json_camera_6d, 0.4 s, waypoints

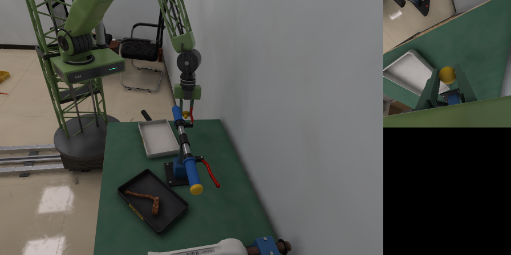R -26 -52 1034, -7 88 46, 99 3 10, 32. Camera 694, 12 -77 -63
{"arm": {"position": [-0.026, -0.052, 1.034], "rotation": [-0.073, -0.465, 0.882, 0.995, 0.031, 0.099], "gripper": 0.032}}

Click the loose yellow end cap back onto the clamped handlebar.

{"arm": {"position": [-0.058, -0.089, 0.976], "rotation": [-0.189, -0.235, 0.953, 0.982, -0.020, 0.190], "gripper": 0.022}}
